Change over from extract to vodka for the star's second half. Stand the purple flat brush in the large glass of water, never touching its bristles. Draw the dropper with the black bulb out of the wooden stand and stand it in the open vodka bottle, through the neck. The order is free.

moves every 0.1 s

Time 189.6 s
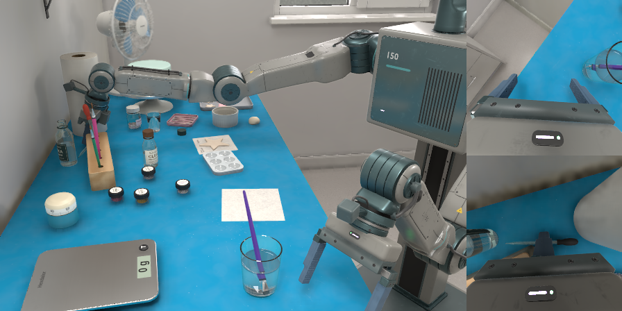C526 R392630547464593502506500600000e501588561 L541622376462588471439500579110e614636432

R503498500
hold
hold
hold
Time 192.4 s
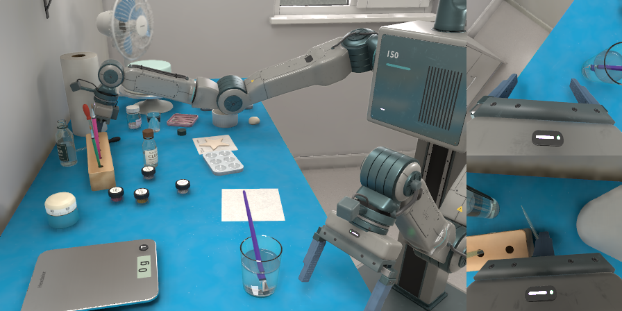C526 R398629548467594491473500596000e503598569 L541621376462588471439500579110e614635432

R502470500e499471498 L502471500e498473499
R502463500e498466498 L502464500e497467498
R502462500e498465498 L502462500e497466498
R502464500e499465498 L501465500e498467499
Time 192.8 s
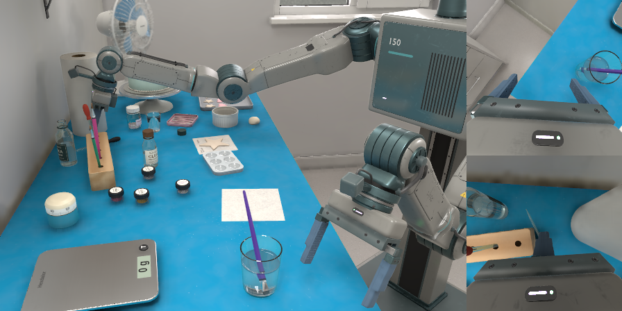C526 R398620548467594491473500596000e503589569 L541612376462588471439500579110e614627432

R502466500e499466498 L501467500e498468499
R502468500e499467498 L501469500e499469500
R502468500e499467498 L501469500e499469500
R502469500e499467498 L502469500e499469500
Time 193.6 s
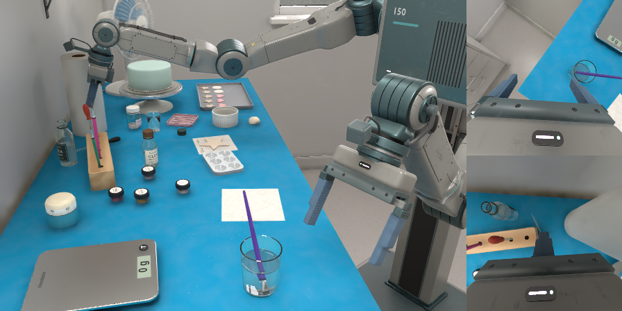C526 R398600548467594491473500596000e503570569 L541592376462588471439500579110e614608432

R502485500
hold
hold
L501498499
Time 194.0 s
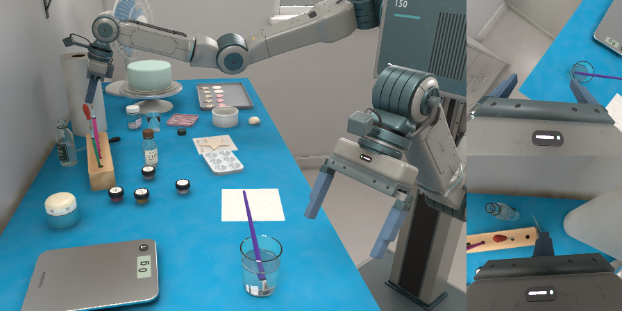C526 R398598548467594491473500596000e503566569 L541590376462588471439500579110e614604432

hold
R502497500
hold
R502497500499502500530
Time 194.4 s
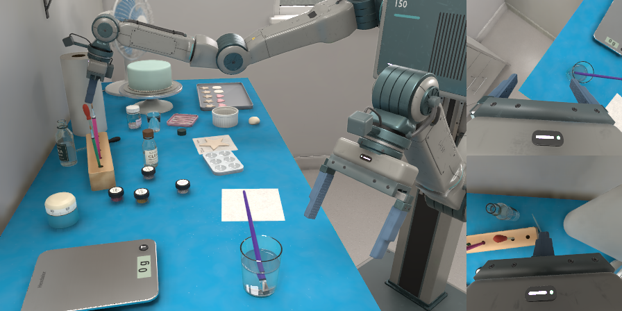C526 R398598548467594491473500596000e503566569 L541590376462588471439500579110e614604432

R502498500495512499500
R502498500491526498500
R502498500485543496500
R502498500481556495500
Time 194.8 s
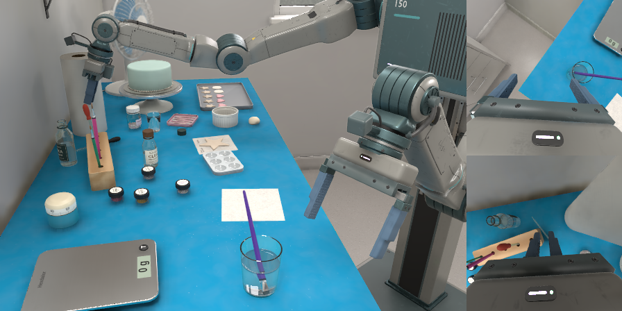C526 R398598548467594491502510599027e503567569 L541590376462588471439500579110e614604432

R502497500477564494500
R502497500476568493500
R502497500475569493500
R502498500476570493500
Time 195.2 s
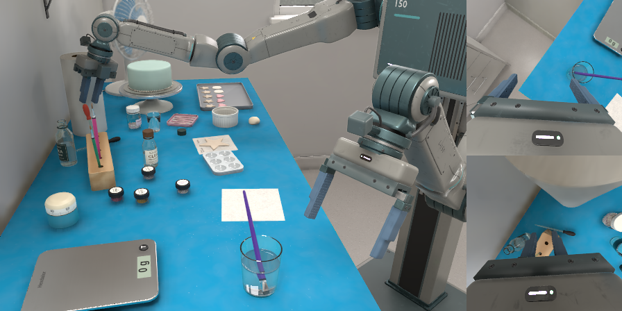C526 R398598548468594491559528575030e503566569 L541590376462588471439500579110e614604432

R502498500476570493500
R502498500476570493500
R502498500476570494500
R502498500476569494500
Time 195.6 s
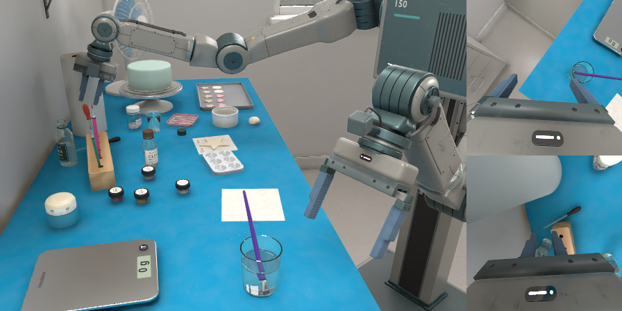C526 R398598548468594491595532497030e503566569 L541590376462588471439500579110e614604432

R502498500478564494500
R502498500480556495500
R505502501485540497500
R508507503488524499500
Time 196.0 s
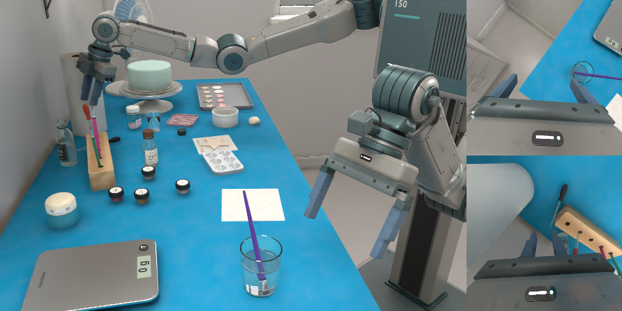C526 R398598548467594491580522444030e503567569 L541590376462588471439500579110e614604432

R514516505489514500500
R519525508488510502500
R525534510485510502500
R529539511482510503500
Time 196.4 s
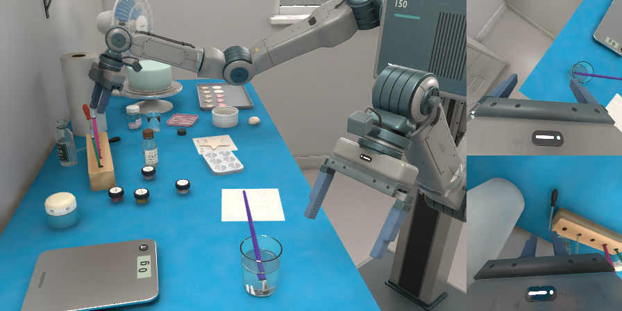C526 R404607550464592482569514429030e508578578 L541590376462588471439500579110e614604432

R530538511482510503500
R528535509483509503500
R522527507486508502500 L502499500
R517519505490506501500
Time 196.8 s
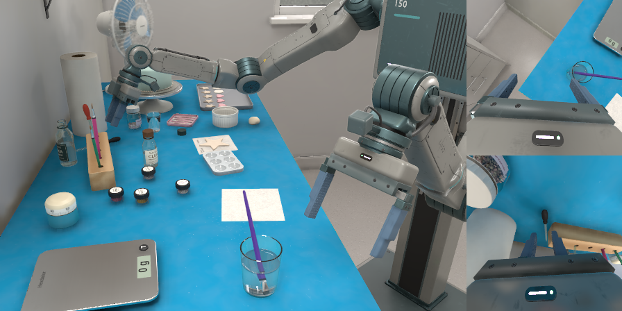C526 R411618553459586471561503421030e518590595 L541590376462588471439500579110e614604432

R510510503
R506504501
hold
hold
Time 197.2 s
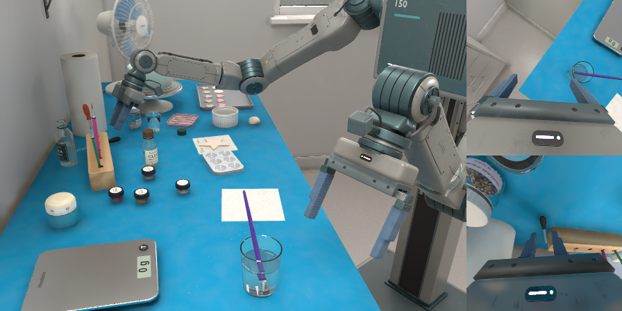C526 R413620554458585469559500420030e520592599 L541590376462588471439500579110e614604432

hold
hold
hold
R501498500
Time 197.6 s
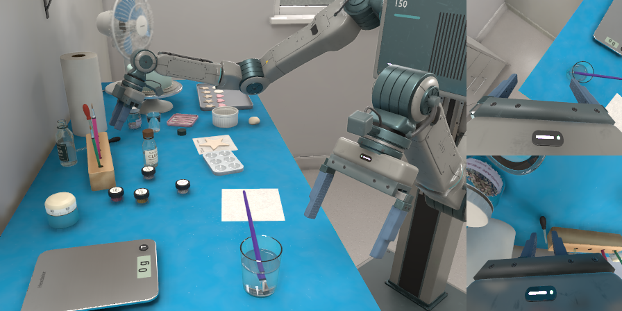C526 R413620554458585469560500420030e520592599 L541590376462588471439500579110e614604432

R500499500
hold
hold
hold
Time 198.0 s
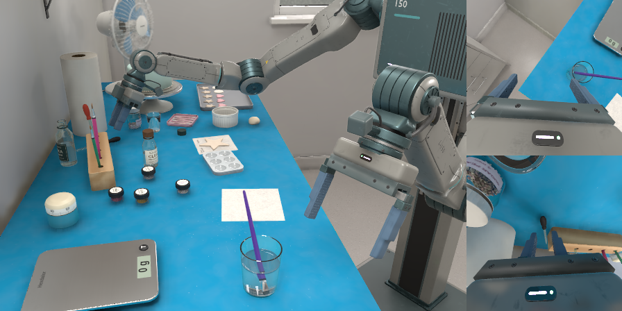C526 R413620554458585469560500420030e520592599 L541590376462588471439500579110e614604432

hold
R501504500499500501500
R501510500
R501516500500499501500
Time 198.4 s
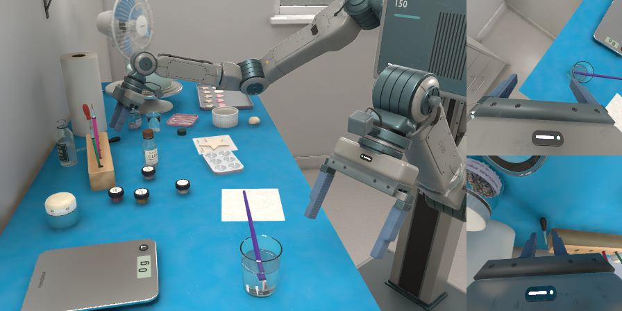C526 R412622554458585468560500420030e521593599 L541590376462588471439500579110e614604432

R501518500
R501518500
R501516500
R502512500
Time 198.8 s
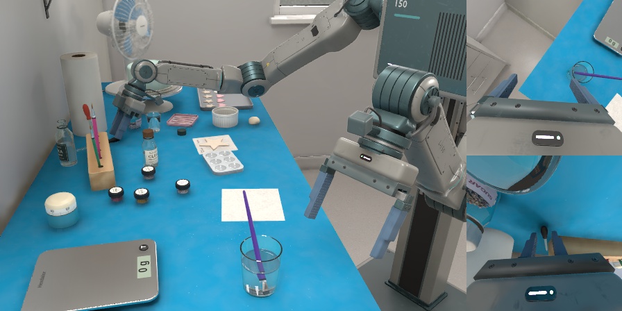C526 R412627554458585468560500420030e521594598 L541590376462588471439500579110e614604432

R502508500
hold
R501501499
hold
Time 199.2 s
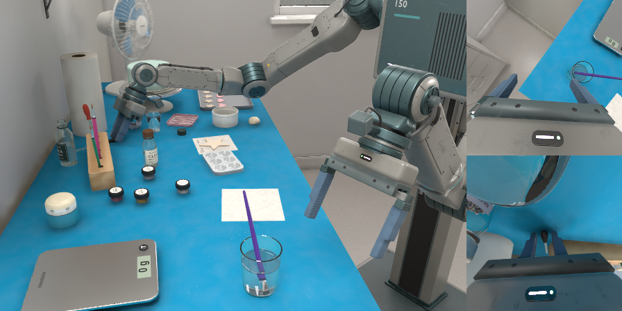C526 R412630554458585468560500420030e522595598 L541590376462588471439500579110e614604432

R501498500500500500497
hold
hold
R502498500
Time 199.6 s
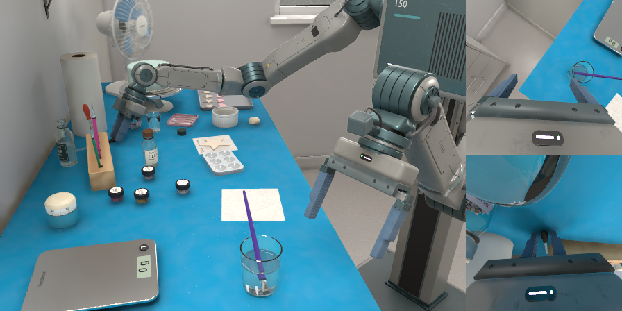C526 R412630554458585468560500420027e522595598 L541590376462588471439500579110e614604432

R502498500500500500497
hold
R501498500500500500497
hold
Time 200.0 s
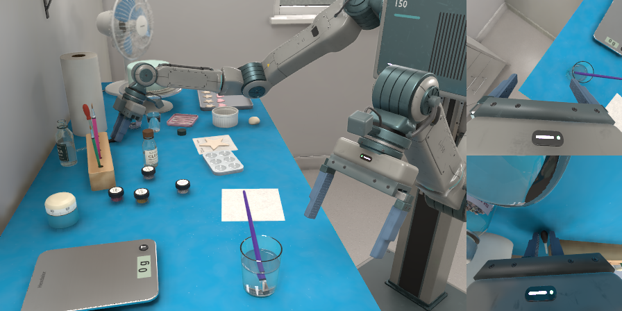C526 R412630554458585468560500420021e522595598 L541590376462588471439500579110e614604432

R501498500500500500497
hold
R502498500500500500497
hold
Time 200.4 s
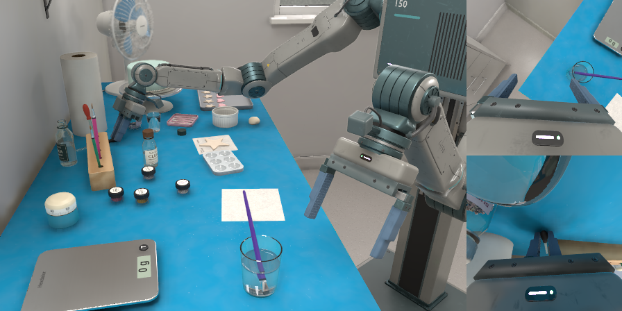C526 R412630554458585468560500420015e522595597 L541590376462588471439500579110e614604432

R502498500500500500497
hold
R501498500500500500497
hold
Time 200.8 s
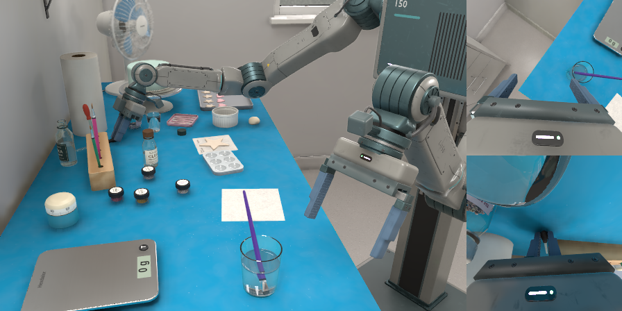C526 R412630554458585468560500420014e522595598 L541590376462588471439500579110e614604432

hold
hold
R501493500500500501497
R501488501
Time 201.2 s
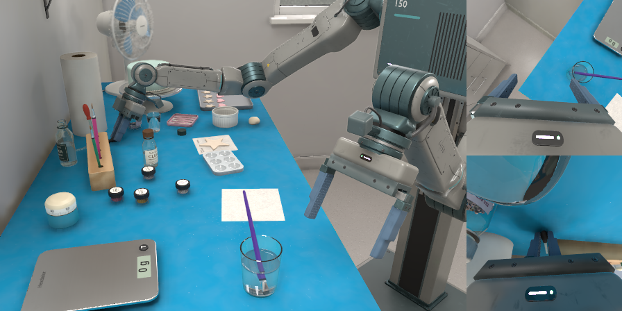C526 R412630554458585468560500420014e522595597 L541590376462588471439500579110e614604432

R501479502
R500471503
R500466503
R500465504
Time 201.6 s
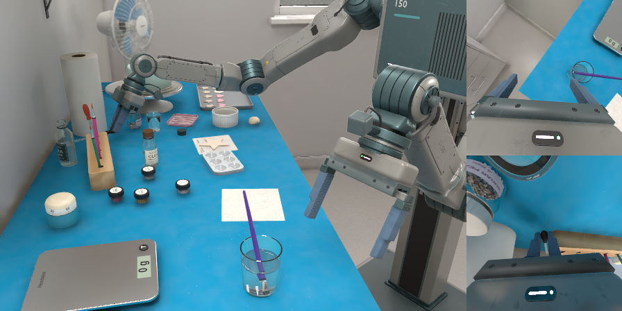C526 R412622555457585468560500420014e521593599 L541590376462588471439500579110e614604432

R500469503
R500475502
R501484501
hold
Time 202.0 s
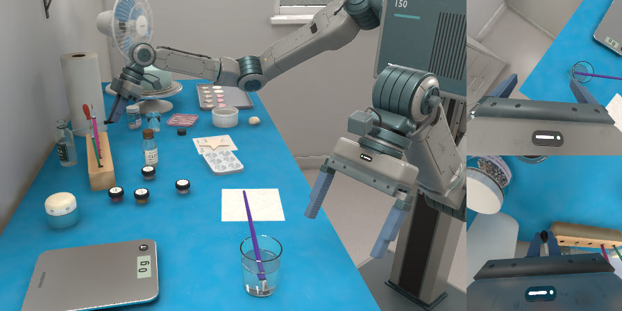C526 R412615555457585468560500420014e519590600 L541590376462588471439500579110e614604432

hold
R501497500
hold
hold
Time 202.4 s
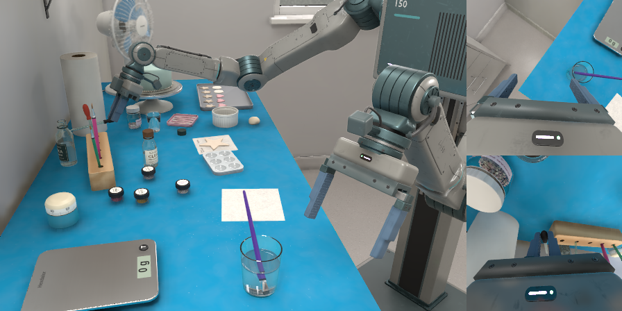C526 R411615555457585468560500420014e519590600 L541590376462588471439500579110e614604432

R501491499500499501500
R499482498501497503500
R497466497502494505500
R495452495503491508500
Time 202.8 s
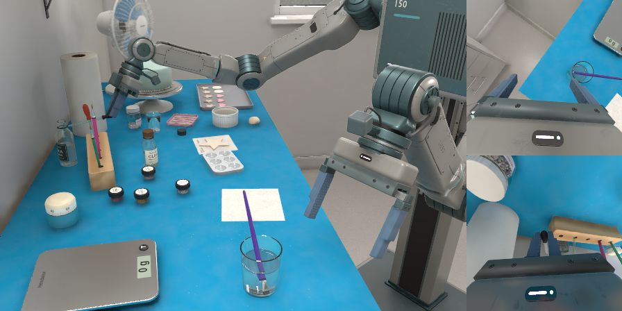C526 R411611555456584468562502422014e518589600 L541590376462588471439500579110e614604432

R494439494503489510500
R493430493504487512500
R493424492504486513500
R492422491504485514500
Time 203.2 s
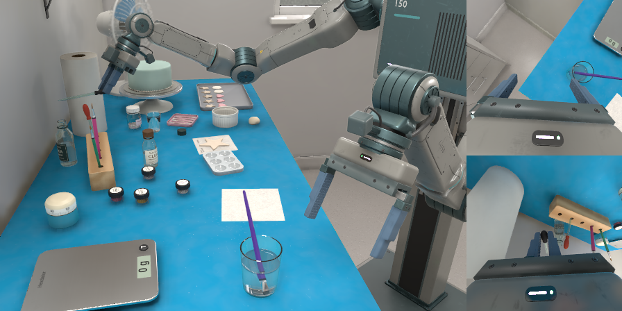C526 R408588553451579464572514432014e514583599 L541590376462588471439500579110e614604432

R492422491504485514500
R492422491504486513500
R493427492504487512500
R494433493504488512500
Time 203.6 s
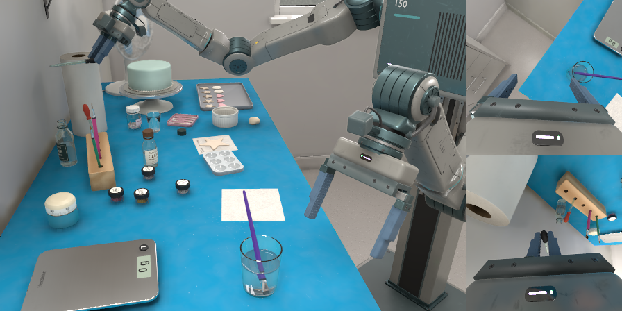C526 R405565550446574460579527445014e509574595 L541590376462588471439500579110e614604432

R496446494503490510500
R497460496503491508500
R499475497508487509500
R500487499515480513500
